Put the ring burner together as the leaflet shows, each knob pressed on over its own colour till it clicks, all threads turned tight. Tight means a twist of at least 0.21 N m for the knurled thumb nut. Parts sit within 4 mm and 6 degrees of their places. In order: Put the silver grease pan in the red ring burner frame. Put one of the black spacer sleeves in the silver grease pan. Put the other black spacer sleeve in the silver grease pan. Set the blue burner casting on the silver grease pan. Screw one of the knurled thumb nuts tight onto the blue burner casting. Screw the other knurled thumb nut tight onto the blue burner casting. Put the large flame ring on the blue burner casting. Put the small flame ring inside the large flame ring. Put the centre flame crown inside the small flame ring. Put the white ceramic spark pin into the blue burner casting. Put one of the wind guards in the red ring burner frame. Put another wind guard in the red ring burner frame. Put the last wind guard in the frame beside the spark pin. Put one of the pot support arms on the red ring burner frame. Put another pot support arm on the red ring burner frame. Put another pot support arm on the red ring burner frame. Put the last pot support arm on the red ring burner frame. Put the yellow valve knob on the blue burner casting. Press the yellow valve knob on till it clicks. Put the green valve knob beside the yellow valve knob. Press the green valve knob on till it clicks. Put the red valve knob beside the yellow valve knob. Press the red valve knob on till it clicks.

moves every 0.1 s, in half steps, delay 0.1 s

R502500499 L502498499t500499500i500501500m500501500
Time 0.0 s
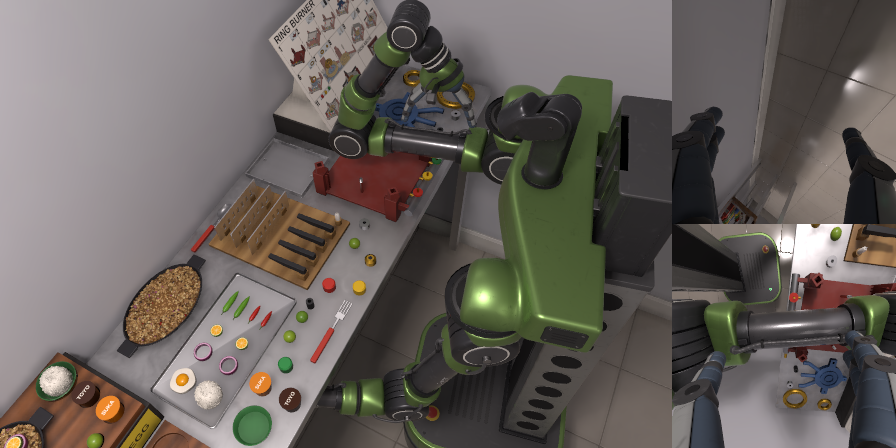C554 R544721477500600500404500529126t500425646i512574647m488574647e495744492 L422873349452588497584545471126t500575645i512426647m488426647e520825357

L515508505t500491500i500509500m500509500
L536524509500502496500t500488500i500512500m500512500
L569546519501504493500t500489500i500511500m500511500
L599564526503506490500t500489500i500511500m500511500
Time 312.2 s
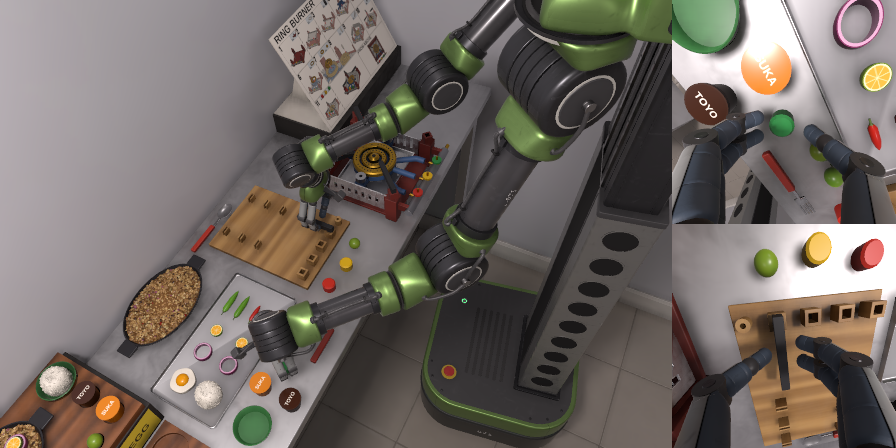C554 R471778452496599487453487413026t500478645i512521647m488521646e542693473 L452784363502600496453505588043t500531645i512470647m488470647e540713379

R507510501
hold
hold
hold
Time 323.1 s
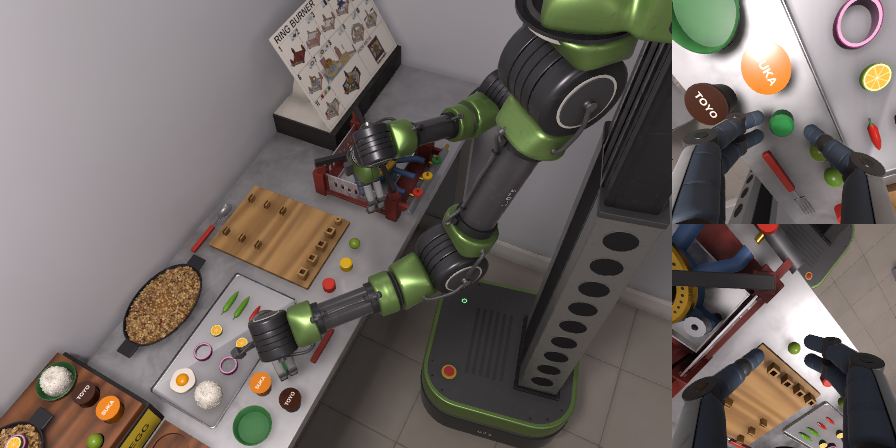C554 R500762450503600494542493409043t500469645i512530647m488530646e580715482 L452784363502600496453505588043t500531645i512470647m488470647e540713379

R428566383502490504500
R447586414
R466598445
R482586473499498503500
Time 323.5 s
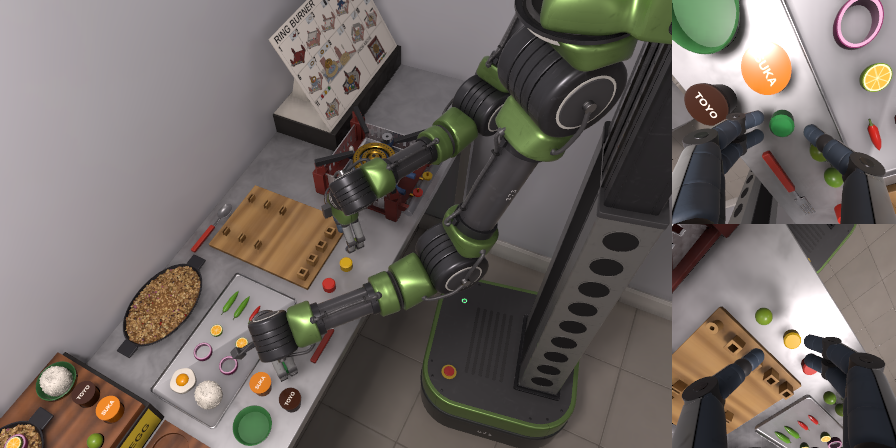C554 R487774429502600496547496412043t500469645i512530647m488530646e563705466 L452784363502600496453505588043t500531645i512470647m488470647e540713379

R494564492
hold
R501516502
hold
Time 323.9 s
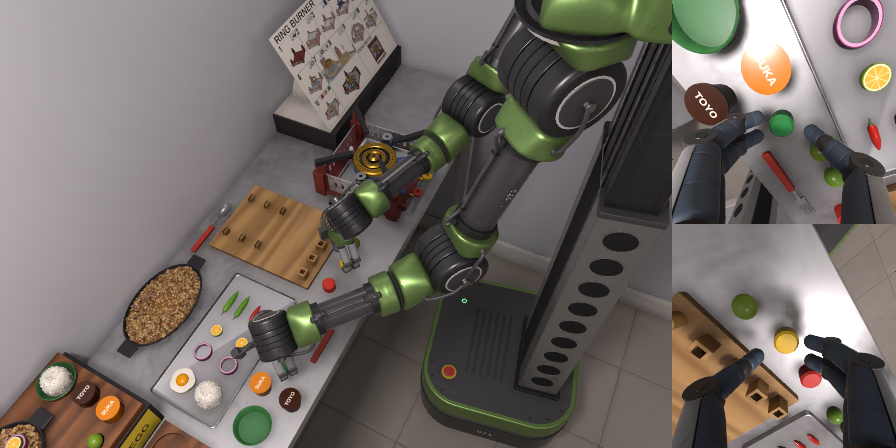C554 R486784427501600496547496412043t500469645i512530647m488530646e560703464 L452784363502600496453505588043t500531645i512470647m488470647e540713379

hold
hold
hold
R509504501499500498500
R513510501498500496500
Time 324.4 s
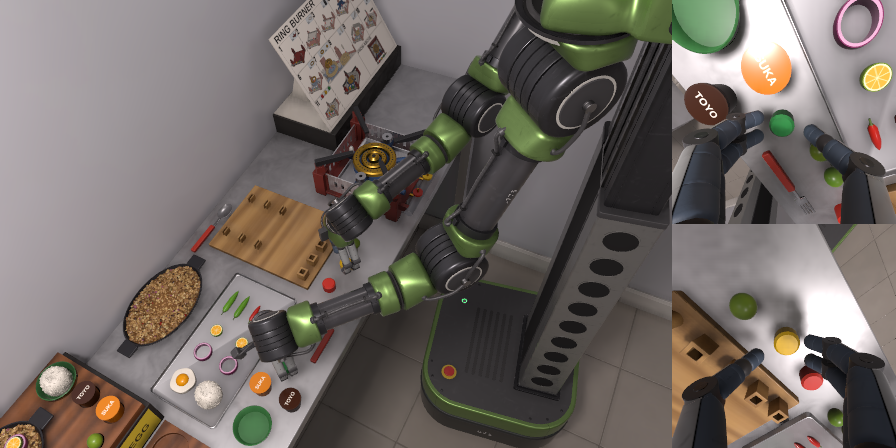C554 R485784427501600496547496412043t500469645i512530647m488530646e560702463 L452784363502600496453505588043t500531645i512470647m488470647e540713379

R513514501
R507514501
hold
hold
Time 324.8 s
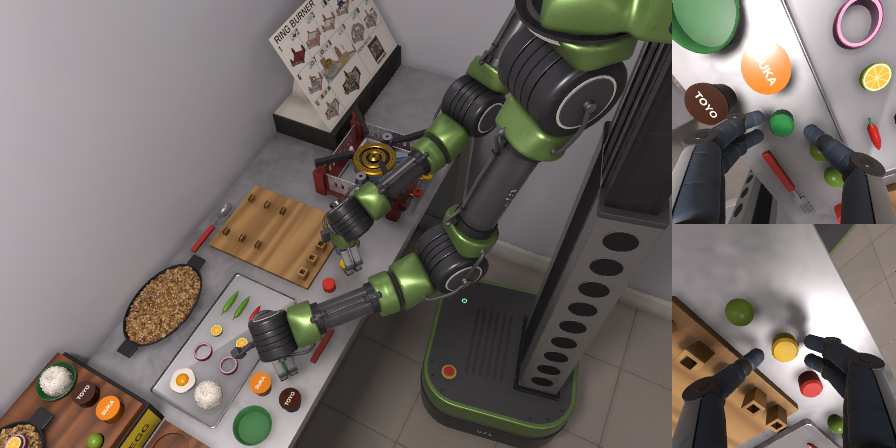C554 R487786427503600495547495412043t500469645i512530647m488530646e560702463 L452784363502600496453505588043t500531645i512470647m488470647e540713379

hold
hold
R503502501t500504500i500496500m500496500
R504506500i500495500
R504508500t500504500i500495500m500496500
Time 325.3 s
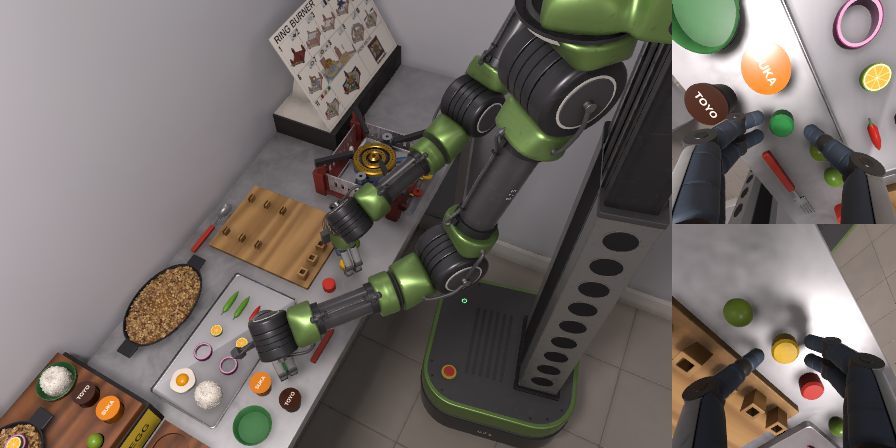C554 R487787427503600495547495412040t500471645i512529647m488528646e559702463 L452784363502600496453505588043t500531645i512470647m488470647e540713379

R503508501t500504500i500495500m500496500
R503506501t500504500i500495500m500496500
Rt500504500i500495500m500496500
Rt500504500i500495500m500496500
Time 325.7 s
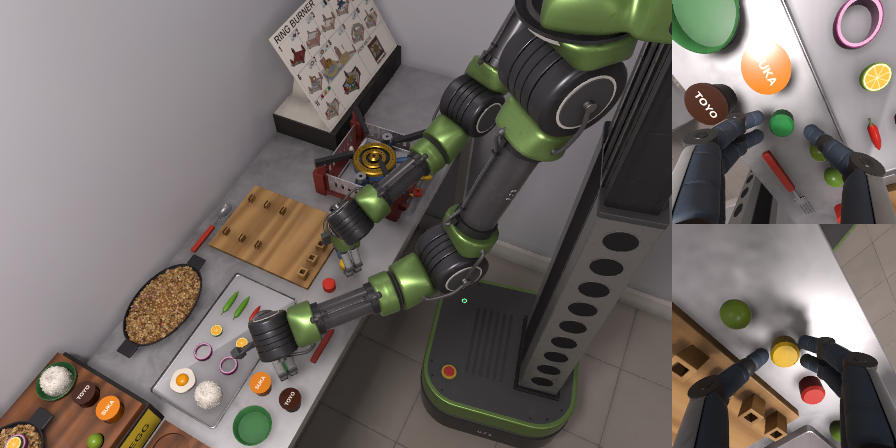C554 R487789427503600495547495412032t500475645i512523647m488524646e559701463 L452784363502600496453505588043t500531645i512470647m488470647e540713379

Rt500504500i500495500m500496500
Rt500499500i500500499m500496500
Rt500500501i500499499m500501500
Rt500505498i500495498m500497499
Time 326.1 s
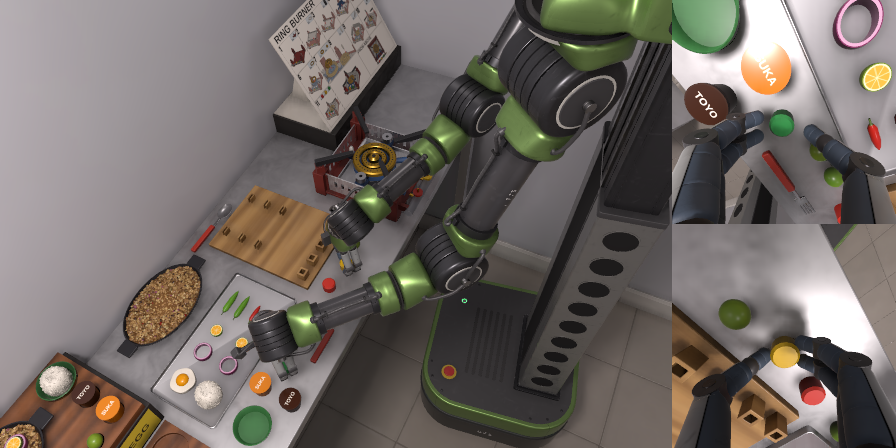C554 R487789427503600495547495412026t500477645i512520647m488521647e559701462 L452784363502600496453505588043t500531645i512470647m488470647e540713379

R503496503t500511496i500492498m500495498
R503480503m500494498
R505460502t500508497i500492498m500493498
R511428506t500507498
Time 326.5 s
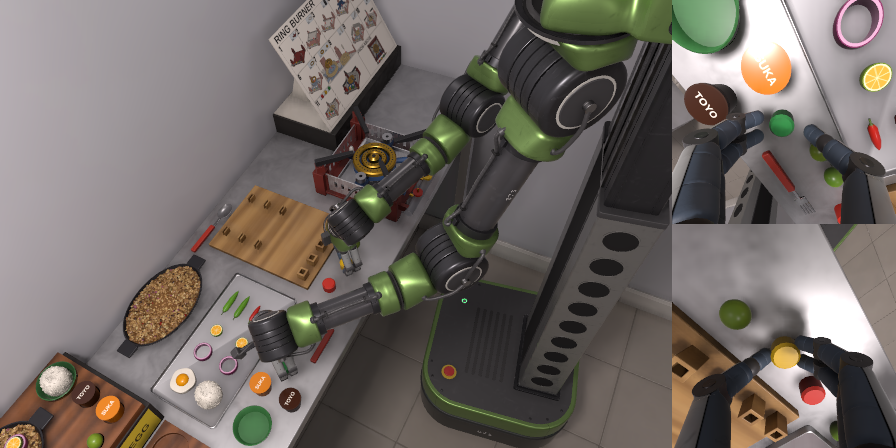C554 R487788427503600495547495412024t500480644i512520646m488521646e560702463 L452784363502600496453505588043t500531645i512470647m488470647e540713379

R526404515
R554396532
R585406549t500508498i500491498m500493498
R612424567t500510497i500490497m500492497
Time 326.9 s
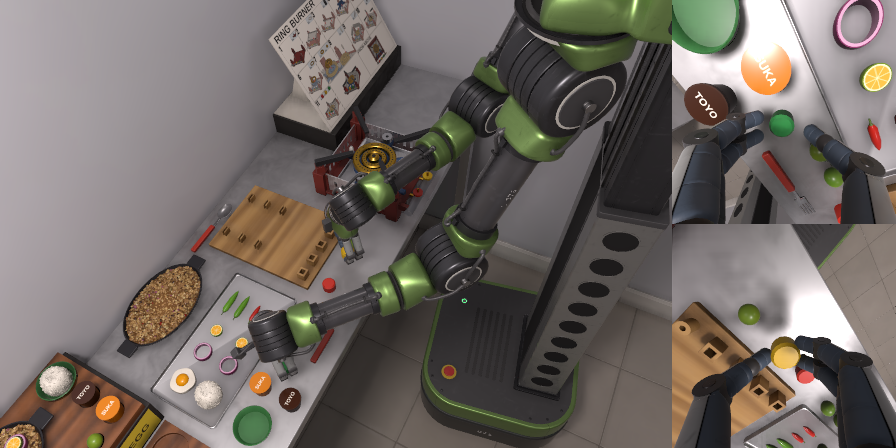C554 R491774430502600495547495412024t500479644i512520646m488520646e569709470 L452784363502600496453505588043t500531645i512470647m488470647e540713379

R625440578501500502500t500511497i500489497m500491497
R631452587
R631456593
R625458600
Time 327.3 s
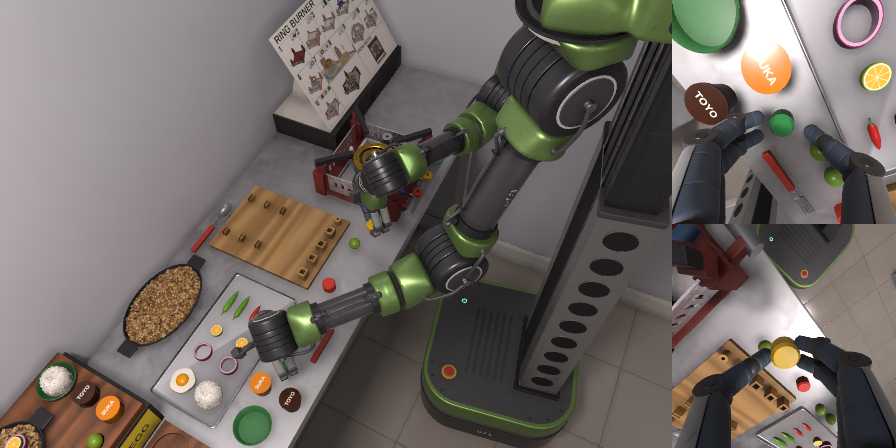C554 R507765440501600495547495412023t500479645i512520647m488520646e583715480 L452784363502600496453505588043t500531645i512470647m488470647e540713379

R617456610
R603456620502500499500
R594458628
R581470633
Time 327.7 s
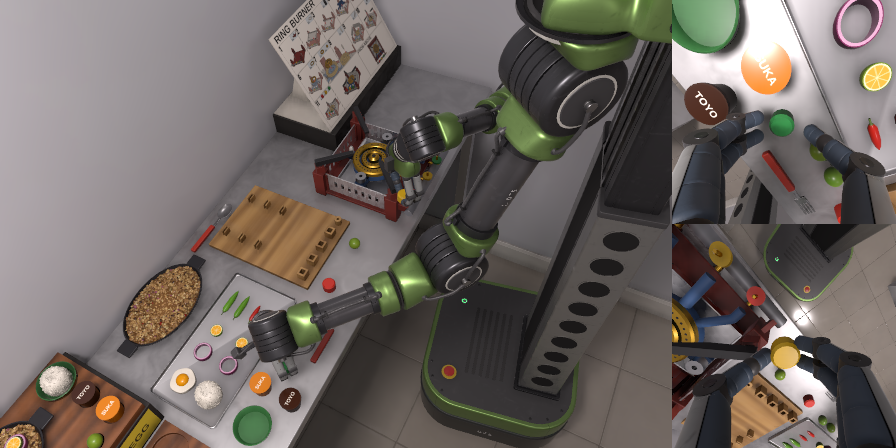C554 R525758456501600495548495412023t500479645i512520647m488520646e601719494 L452784363502600496453505588043t500531645i512470647m488470647e540713379

R570488629
R553526603
R536560572
R521566541t500509497i500491497m500493498
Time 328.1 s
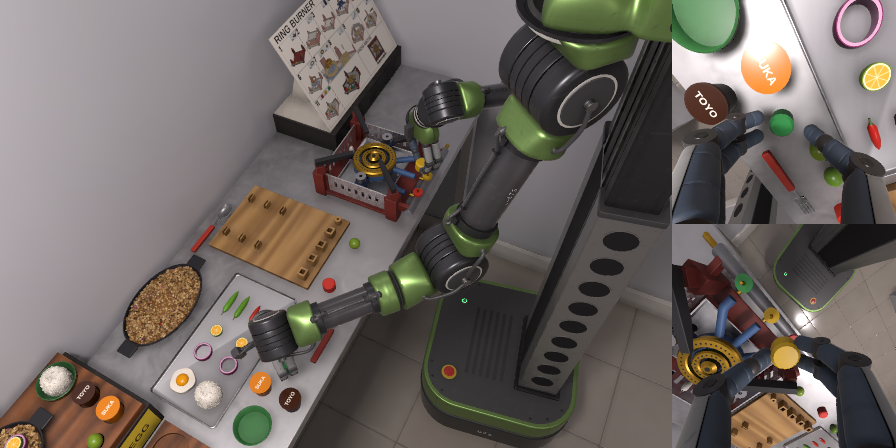C554 R536756476501600495547495412023t500479645i512520647m488520646e619717504 L452784363502600496453505588043t500531645i512470647m488470647e540713379

R512554519t500507498i500492498m500494499
R505532507
hold
Rm500494498
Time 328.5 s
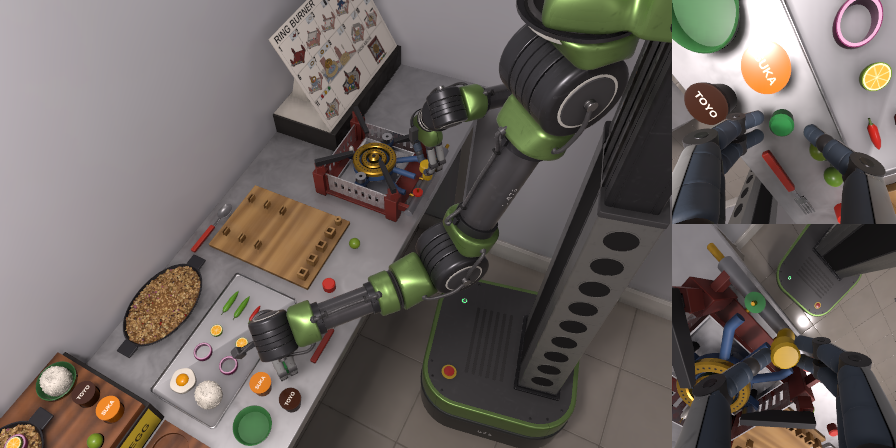C554 R539765481501600496548496412024t500479645i512520647m488520646e624715506 L452784363502600496453505588043t500531645i512470647m488470647e540713379

hold
hold
R506498500496500495500
R509498501491500493500
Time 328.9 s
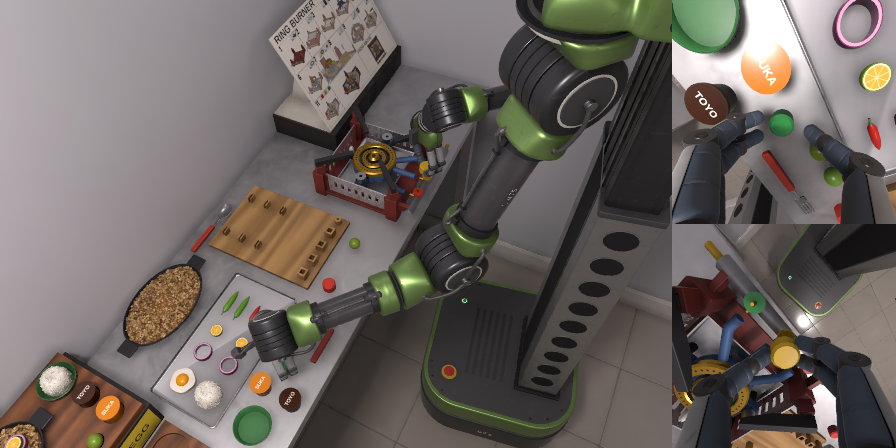C554 R539766481501600496548496412024t500479645i512520647m488520646e624715506 L452784363502600496453505588043t500531645i512470647m488470647e540713379

R509500501490500491500
R506504500
R504510500494500496500
R504516500
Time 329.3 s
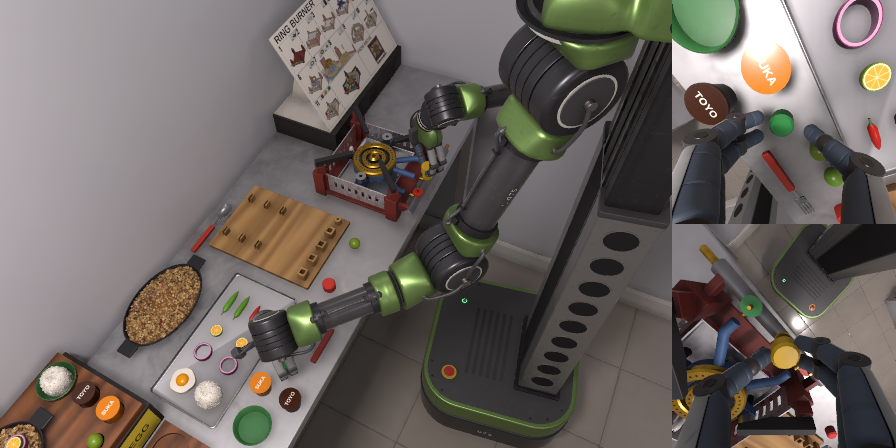C554 R540766481505599492547490412024t500479645i512520647m488520646e624715505 L452784363502600496453505588043t500531645i512470647m488470647e540713379

R503520501
R503522501500500500500
hold
hold
